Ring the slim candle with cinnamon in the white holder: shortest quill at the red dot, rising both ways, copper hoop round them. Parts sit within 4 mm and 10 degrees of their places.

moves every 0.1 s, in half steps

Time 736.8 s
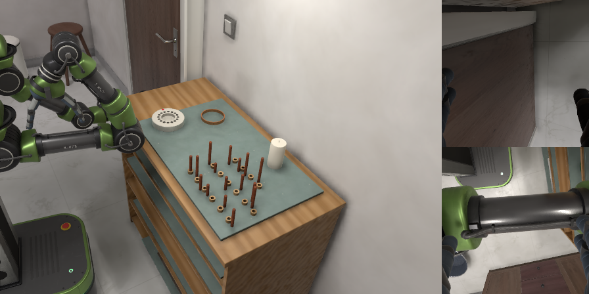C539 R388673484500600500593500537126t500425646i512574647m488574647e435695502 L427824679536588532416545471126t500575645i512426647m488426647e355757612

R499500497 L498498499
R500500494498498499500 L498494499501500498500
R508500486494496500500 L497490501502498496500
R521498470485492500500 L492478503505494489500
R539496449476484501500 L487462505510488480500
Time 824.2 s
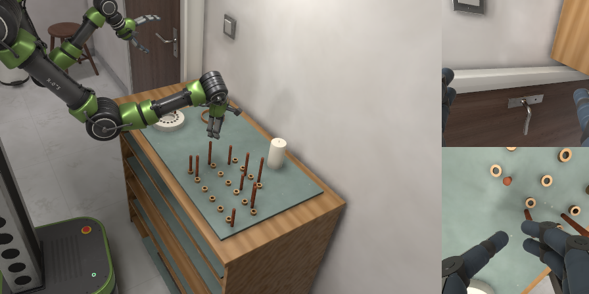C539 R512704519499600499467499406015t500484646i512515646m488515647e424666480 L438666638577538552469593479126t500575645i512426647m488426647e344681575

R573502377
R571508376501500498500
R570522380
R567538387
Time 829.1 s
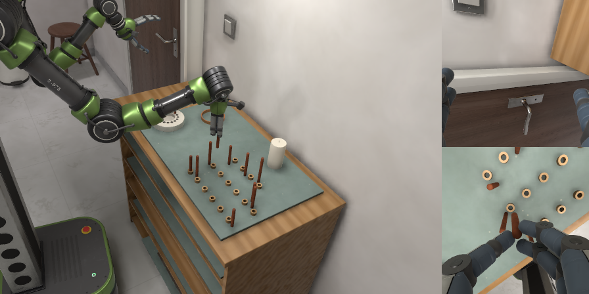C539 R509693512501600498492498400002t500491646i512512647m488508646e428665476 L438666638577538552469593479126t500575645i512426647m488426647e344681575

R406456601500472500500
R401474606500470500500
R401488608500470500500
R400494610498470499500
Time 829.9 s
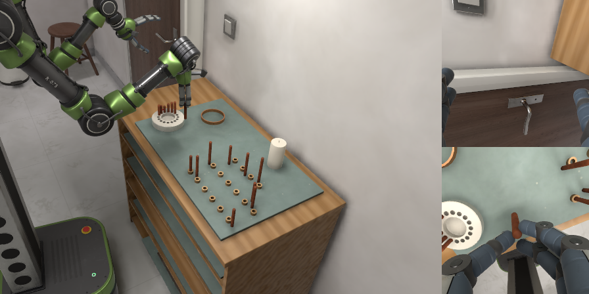C539 R478689546504600497525496403002t500491646i512512647m488508646e415669489 L438666638577538552469593479126t500575645i512426647m488426647e344681575

R406540601500472500500
R411562595500472500500
R415576590500474500500
R418584587500474500500
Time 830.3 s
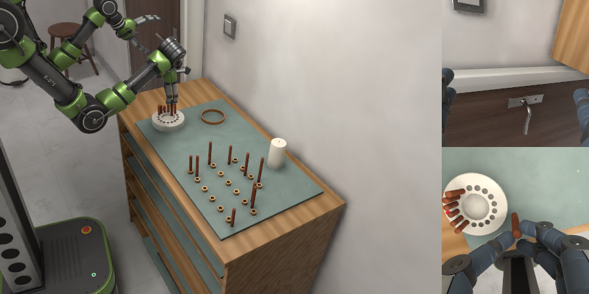C539 R464699562504600496539495408002t500491646i512512647m488508646e408671494 L438666638577538552469593479126t500575645i512426647m488426647e344681575

R421584586500476500500
R422572582502478501500
R430556575502480501500
R447532554502484501500
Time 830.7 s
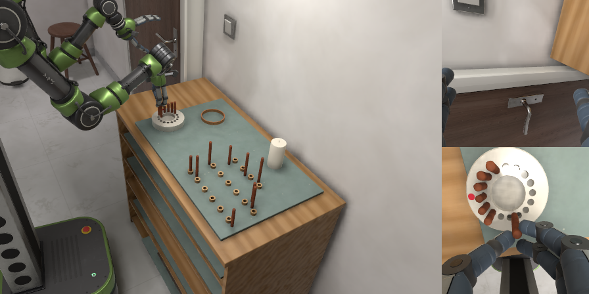C539 R453709574504600497549495413002t500491646i512512647m488508646e403671497 L438666638577538552469593479126t500575645i512426647m488426647e344681575

R467516532
hold
hold
hold
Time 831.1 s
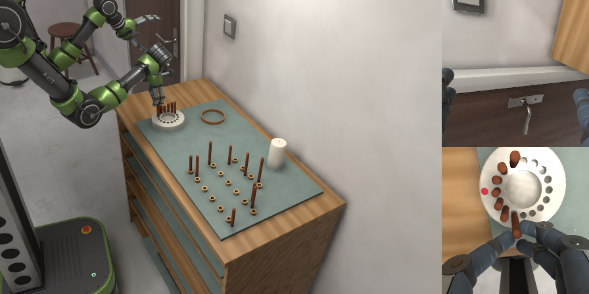C539 R449712578504600497553495415002t500491646i512512647m488508646e402671499 L438666638577538552469593479126t500575645i512426647m488426647e344681575

R498498499
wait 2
R498502499501500498500
R498504499499500497500
R498508499
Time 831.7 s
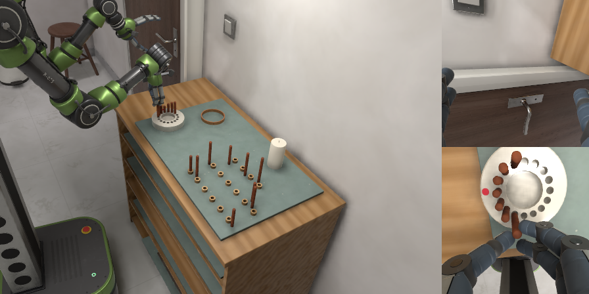C539 R449712578505600497553495415002t500491646i512512647m488508646e402671499 L438666638577538552469593479126t500575645i512426647m488426647e344681575

R499510497
R499510497
R499512497
hold
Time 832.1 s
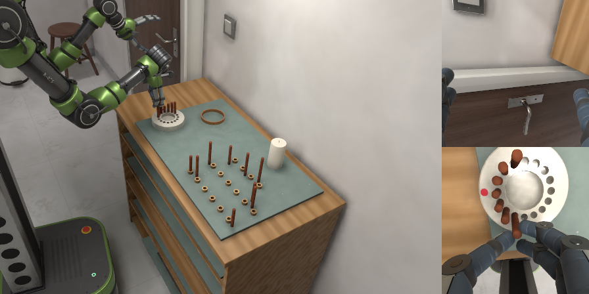C539 R449714579505600497553494415002t500491646i512512647m488508646e402671499 L438666638577538552469593479126t500575645i512426647m488426647e344681575

hold
hold
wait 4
R500500496
hold
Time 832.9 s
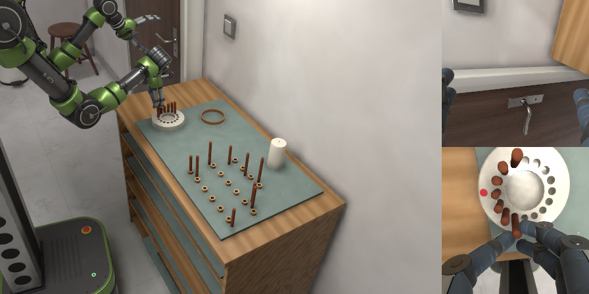C539 R449715578505600497553494415002t500491646i512512647m488508646e402671499 L438666638577538552469593479126t500575645i512426647m488426647e344681575

hold
hold
R499504497
R497510497t500501500i500496499
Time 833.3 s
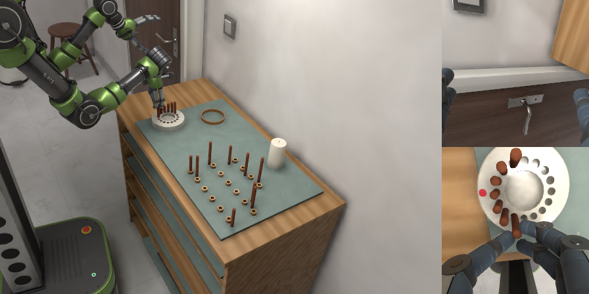C539 R449715578505600497553495415002t500491646i512512647m488508646e402671499 L438666638577538552469593479126t500575645i512426647m488426647e344681575

Ri500499500
Rt500499500i500501500m500501500
Rt500498500i500502500m500503500
Rt500496500i500504500m500504500
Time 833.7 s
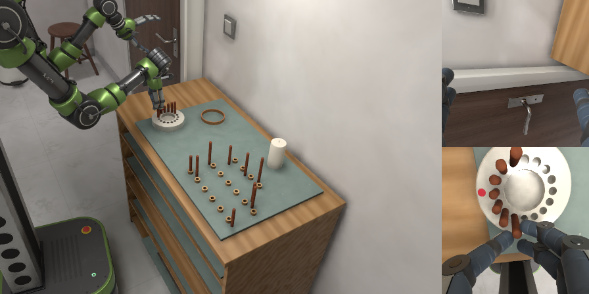C539 R449716578505600497553494415005t500489646i512514648m488509646e401672498 L438666638577538552469593479126t500575645i512426647m488426647e344681575

Rt500495500i500505500m500505500
Rt500495499i500503499m500505500
Ri500500499
Ri500498499
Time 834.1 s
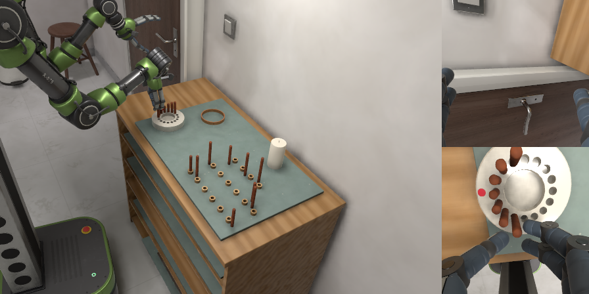C539 R449716578505600497553494415014t500484645i512517647m488514646e401672498 L438666638577538552469593479126t500575645i512426647m488426647e344681575

hold
hold
R498490499
R499480497
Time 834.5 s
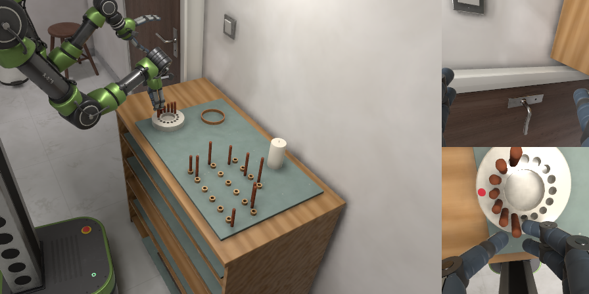C539 R449716578505600497553494415014t500484645i512515647m488515646e401672498 L438666638577538552469593479126t500575645i512426647m488426647e344681575

R505460489
R513446475502504501500
R529448447502510501500
R545462419502516501500
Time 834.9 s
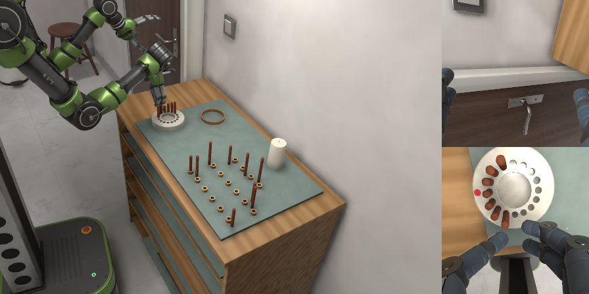C539 R452708574505600497550495414014t500484645i512515647m488515646e402672497 L438666638577538552469593479126t500575645i512426647m488426647e344681575

R559480390500520500500
R567490376500522500500
R573498368499524502500
R573498366501524503500
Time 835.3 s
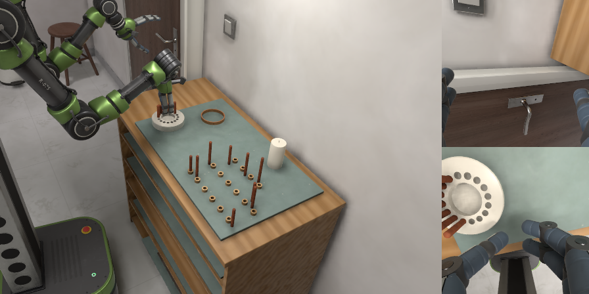C539 R461707557504600497541496409014t500484645i512515647m488515646e403674489 L438666638577538551469593479126t500575645i512426647m488426647e344681575

R573500366501526503500
R573498366502526501500
R573500366500526500500
R573498368500524500500
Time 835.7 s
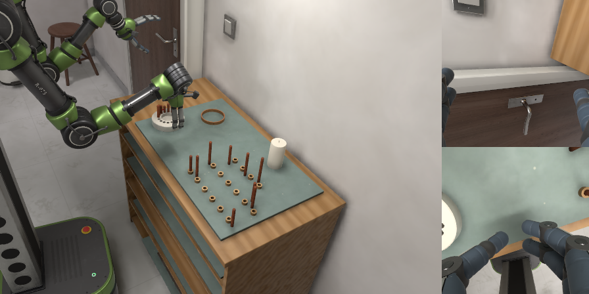C539 R475707534503600498526498403014t500484645i512515647m488515646e404676481 L438666638577538552469593479126t500575645i512426647m488426647e344681575

R573498368500524500500
R573498366501524503500
R573500366502524501500
R573500366502524501500
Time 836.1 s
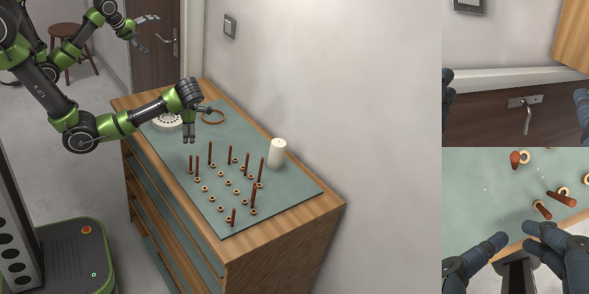C539 R487707513501600499513499401014t500484645i512515647m488515646e408675475 L438666638577538552469593479126t500575645i512426647m488426647e344681575

R571500367500526500500
R573498368500526500500
R573498368500526500500
R573498366500524500500
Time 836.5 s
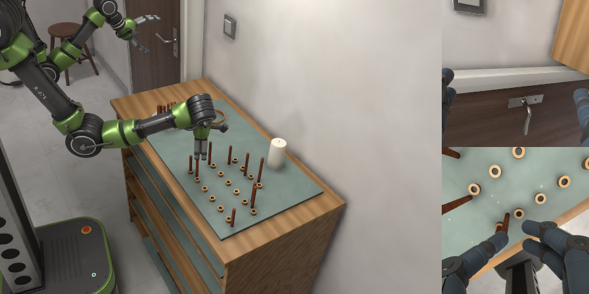C539 R499707492501600500499500400014t500484645i512515647m488515646e414673469 L438666638577538552469593479126t500575645i512426647m488426647e344681575

R573498366500524500500
R573498368500524500500
R571498367500526500500
R571500367500526500500
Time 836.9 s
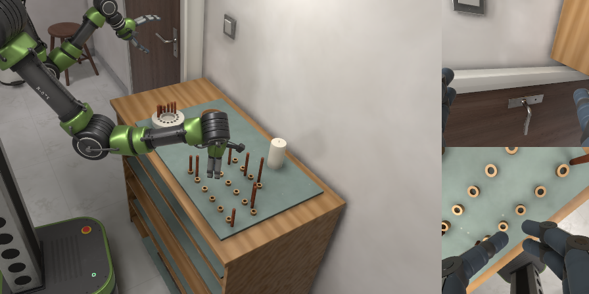C539 R510707473500600500487500401014t500484645i512515647m488515646e423668461 L438666638577538552469593479126t500575645i512426647m488426647e344681575

R570508369500524500500
R570518373500524500500
R564530384498522499500
R556536398499520497500
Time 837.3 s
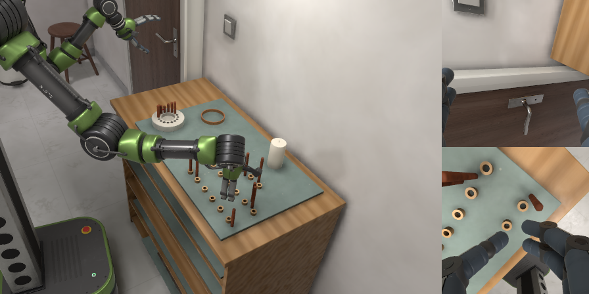C539 R523710451499600501472500404014t500484645i512515647m488515646e433661453 L439666638577538552469593479126t500575645i512426647m488426647e344681575

R537528427499514497500
R521516455
hold
hold
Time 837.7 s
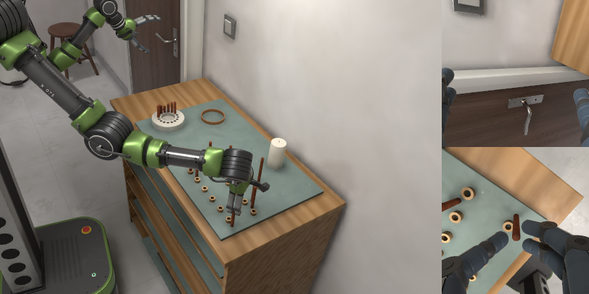C539 R527714443500600501468501405014t500484645i512515647m488515646e437656448 L439666638577538552469593479126t500575645i512426647m488426647e344681575

R498498499
hold
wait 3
R497496503
R496496505
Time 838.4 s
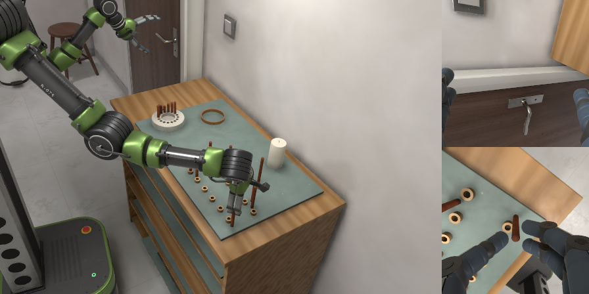C539 R527714443500600500468500405014t500484645i512515647m488515646e437656448 L439666638577538552469593479126t500575645i512426647m488426647e344681575

hold
hold
hold
hold
R496510500
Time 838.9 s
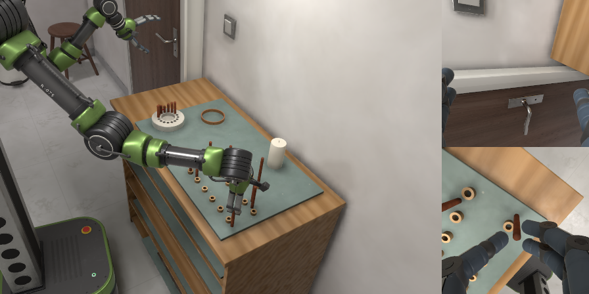C539 R527714443500600500468500405014t500484645i512515647m488515646e437656448 L439666638577538552469593479126t500575645i512426647m488426647e344681575

R496520500500502500500t500502500i500498500m500499500
R496524500t500501500
R497520501t500502500
R497512501m500499500
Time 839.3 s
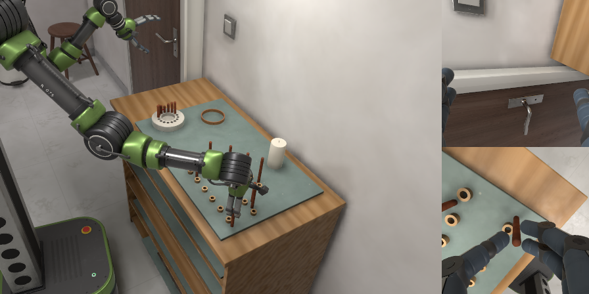C539 R527717443500600500467500406012t500485645i512514647m488514646e437656448 L439666638577538552469593479126t500575645i512426647m488426647e344681575

Rt500499500m500501500
Rt500501500i500498500m500499500
Rt500503500i500496500m500497500
Ri500495500m500496500
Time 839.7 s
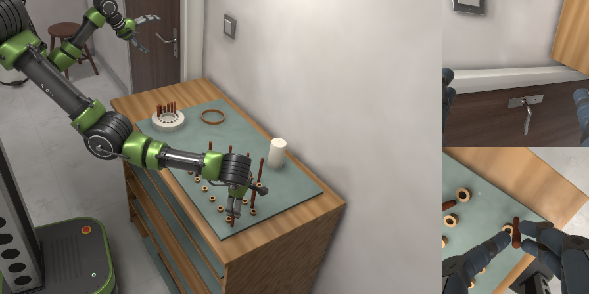C539 R527718443500600500467500406008t500487645i512511647m488512646e437656448 L439666638577538552469593479126t500575645i512426647m488426647e344681575

Rt500504500i500495500m500496500
Rt500504500i500495500m500496500
Rt500499500i500495500m500501500
Rt500501499i500499499m500498499
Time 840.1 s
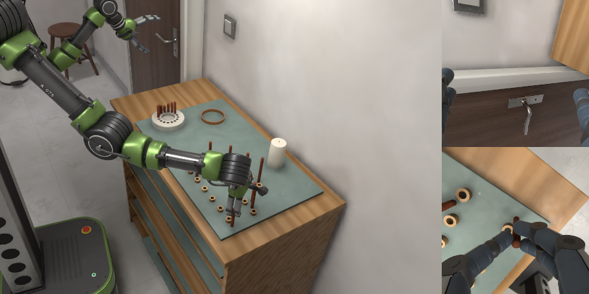C539 R527718443500600500467500406004t500488645i512506647m488512647e437656448 L438666638577538552469593479126t500575645i512426647m488426647e344681575

hold
R498492499t500503499i500500499m500496499
R497482501
R497458503t500502500
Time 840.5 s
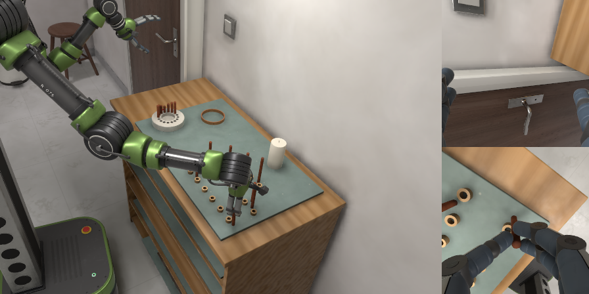C539 R527717443500600500467500406003t500489645i512506646m488511647e437656448 L439666638577538552469593479126t500575645i512426647m488426647e344681575

R492432510499500502500
R481410529
R469396552
R456398575
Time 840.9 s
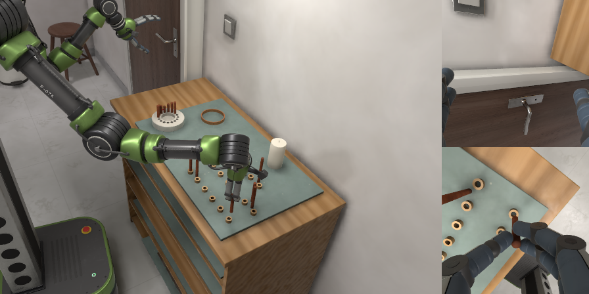C539 R525705447500600500467500406003t500489645i512506646m488511647e435658450 L439666638577538552469593479126t500575645i512426647m488426647e344681575

R446404592
R438424606499500502500
R432442615
R429464622
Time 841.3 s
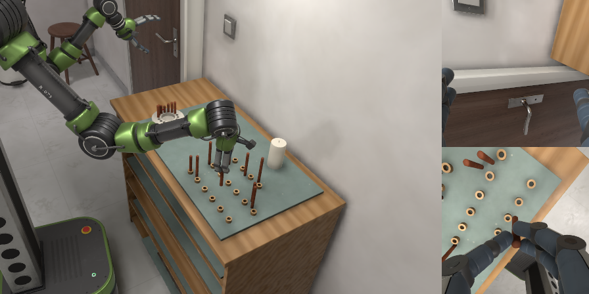C539 R515691465500600499467499406003t500489645i512506646m488511647e430664457 L438666638577538552469593479126t500575645i512426647m488426647e344681575

R428480626499500502500
R427492628
R427496628499500502500
R427498628
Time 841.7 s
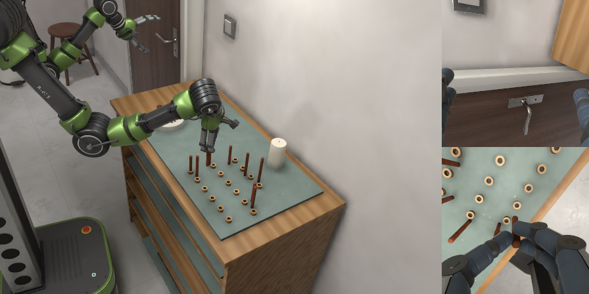C539 R505690482499600499467498406003t500489645i512506646m488511647e421670465 L438666638577538552469593479126t500575645i512426647m488426647e344681575

R427498628499500502500
R427500628
R427500628499500502500
R427498628
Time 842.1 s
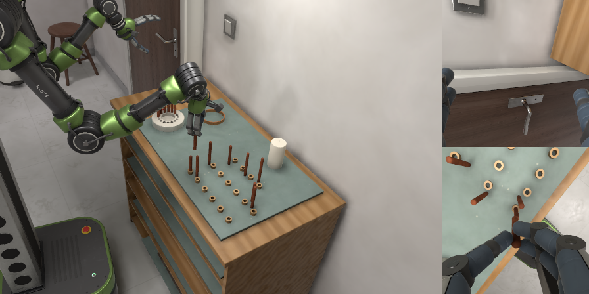C539 R492690506498600497467497406003t500489645i512506646m488511647e414673473 L438666638577538552469593479126t500575645i512426647m488426647e344681575

R427498628499500502500
R427498628
R427500628501500503500
R427500628
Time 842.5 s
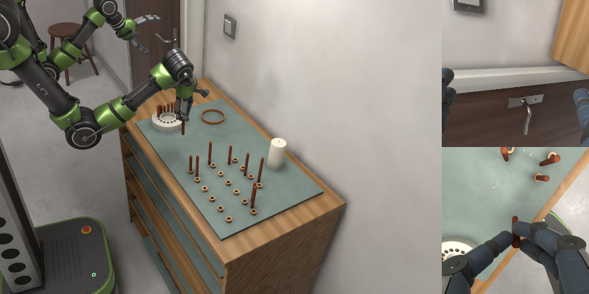C539 R481690526497600497467496406003t500489645i512506646m488511647e408675479 L438666638577538552469593479126t500575645i512426647m488426647e344681575

R427500628
R428506626
R429518624499500502500
R432540617
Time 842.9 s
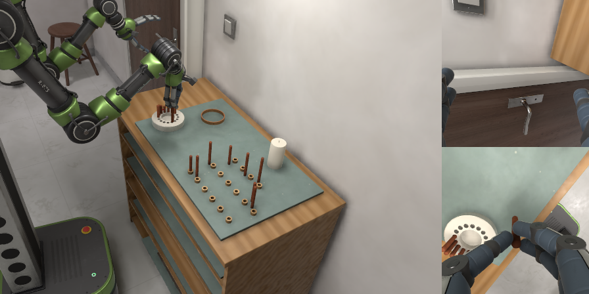C539 R470692546496600496467495406003t500489645i512506646m488511647e404675486 L438666638577538552469593479126t500575645i512426647m488426647e344681575

R436558612
R438574606
R440578603
R442570597
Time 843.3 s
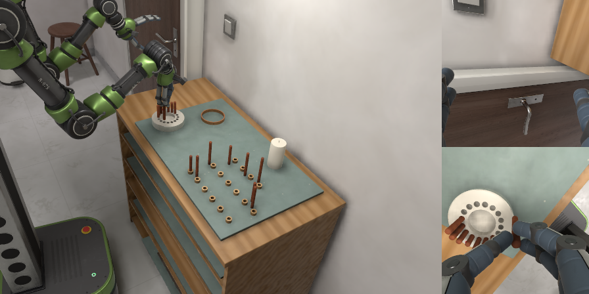C539 R460703564496600496467495406003t500489645i512506646m488511647e400675490 L438666638577538552469593479126t500575645i512426647m488426647e344681575

R448556589
R461536568
R473518543
R485508520
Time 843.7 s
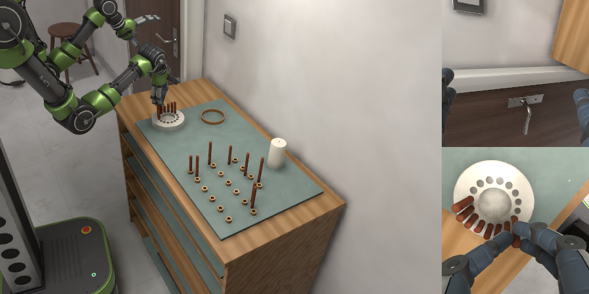C539 R454709575496600496467495406003t500489645i512506646m488511647e398674495 L438666638577538552469593479126t500575645i512426647m488426647e344681575

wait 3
R499498497
hold
R500498496
hold
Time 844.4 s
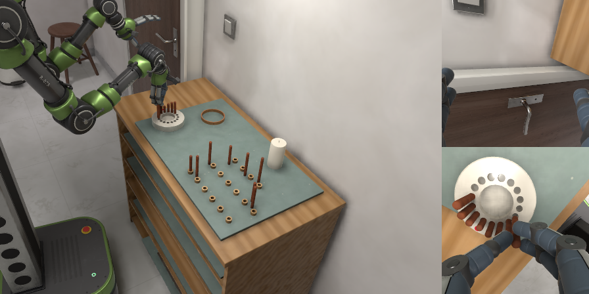C539 R454709575496600496467495406003t500489645i512506646m488511647e398674495 L438666638577538552469593479126t500575645i512426647m488426647e344681575

R500498494
R500498496
hold
hold
R499502497503500497500
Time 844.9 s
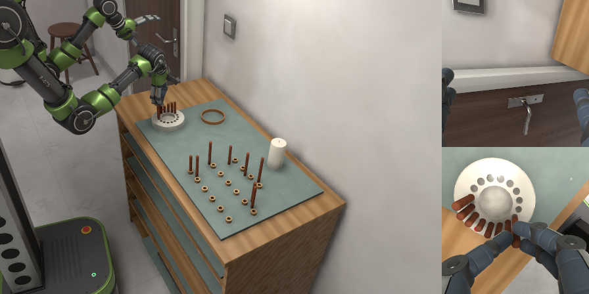C539 R454709575496600496467495406003t500489645i512506646m488511647e398674495 L438666638577538552469593479126t500575645i512426647m488426647e344681575

R497506497504500495500
R498510495
R497510497
R499510497
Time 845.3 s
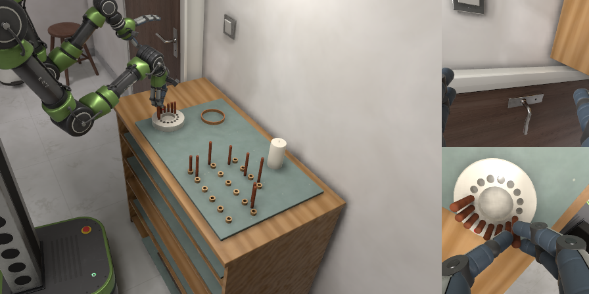C539 R454711575498600498467498406003t500489645i512506646m488511647e397675493 L438666638577538552469593479126t500575645i512426647m488426647e344681575

R499512497
hold
hold
hold
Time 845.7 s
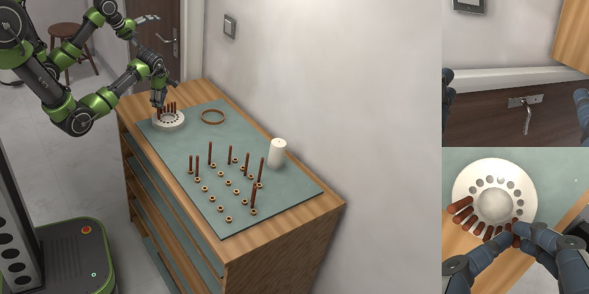C539 R454712574498600498467498406003t500489645i512506646m488511647e396675493 L438666638577538552469593479126t500575645i512426647m488426647e344681575

hold
R496506498
R496510498m500498499
R496510498t500501500m500499500
Rt500499500i500501500m500501500
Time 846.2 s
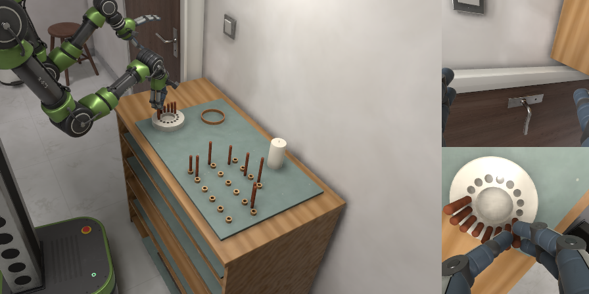C539 R453714575498600498467498406003t500489646i512506646m488511647e396675493 L438666638577538552469593479126t500575645i512426647m488426647e344681575

Rt500498500i500503500m500502500
R499500497t500496500i500504500m500503500
Rt500496500i500505500m500504500
Ri500506501m500503500
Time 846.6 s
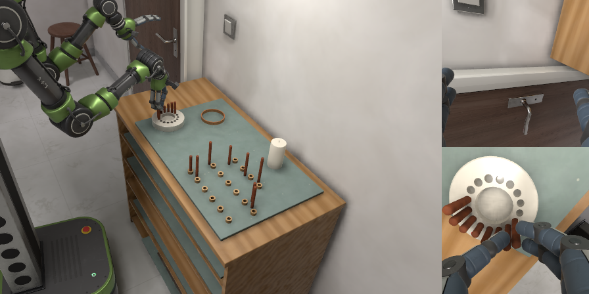C539 R453714574498600498467498406011t500485646i512510646m488515647e396675493 L438666638577538552469593479126t500575645i512426647m488426647e344681575

Rm500501500
Ri500504501
R499490497
R500484496
R506482485501504498500
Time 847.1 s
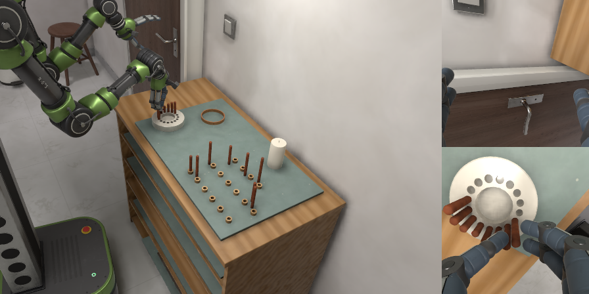C539 R453714574498600498467498406014t500484646i512514647m488515647e396675493 L438666638577538552469593479126t500575645i512426647m488426647e344681575

R514484467501508498500
R528490438501516498500
R541494411503522499500
R552498392503528499500
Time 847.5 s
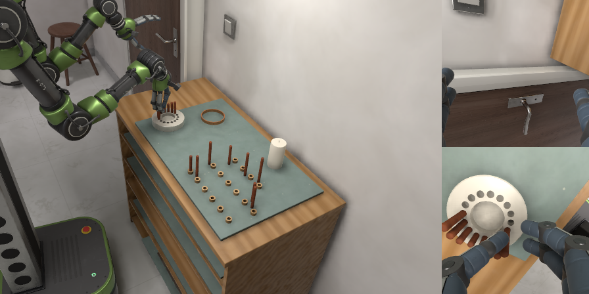C539 R457711567499600499460499408014t500484646i512515647m488515647e395677489 L438666638577538552469593479126t500575645i512426647m488426647e344681575

R557500379500532500500
R560498373500534500500
R560498371501534498500
R562500372501534498500
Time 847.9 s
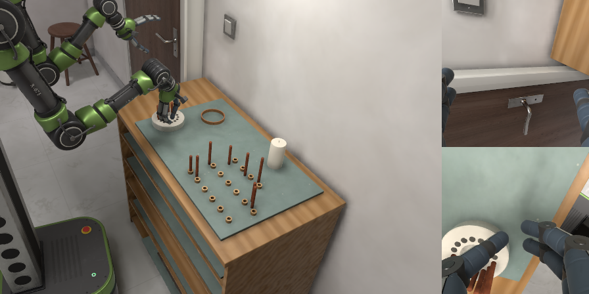C539 R467711548499600500444499417014t500484646i512515647m488515647e393679480 L438666638577538552469593479126t500575645i512426647m488426647e344681575

R561500374499534497500
R562500372499534497500
R560498371499534497500
R560498371498534499500
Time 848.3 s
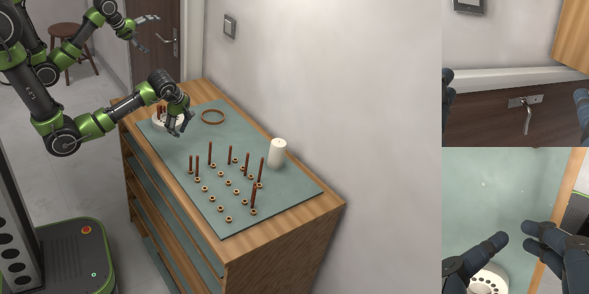C539 R477711528500600501430500429014t500484646i512515647m488515647e392680475 L438666638577538552469593479126t500575645i512426647m488426647e344681575

R559500375498532499500
R556502382498530499500
R550506395498528499500
R537510422498520499500
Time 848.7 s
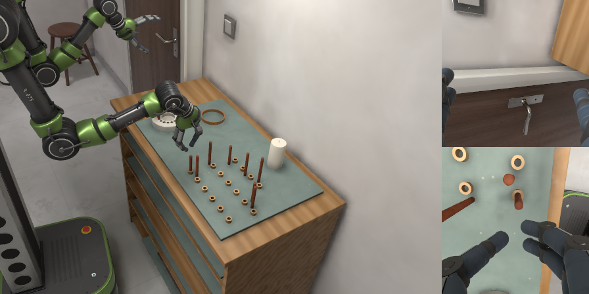C539 R487712509500600500419500442014t500484646i512515647m488515647e394680472 L438666638577538552469593479126t500575645i512426647m488426647e344681575

R523512451500514500500
R509510473
hold
hold
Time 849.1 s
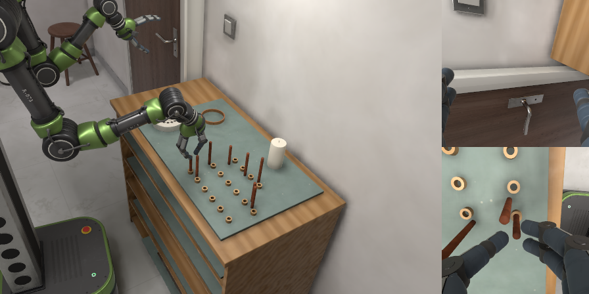C539 R490714502500600501415500447014t500484646i512515647m488515647e395680470 L438666638577538552469593479126t500575645i512426647m488426647e344681575

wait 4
R497500501
hold
hold
hold
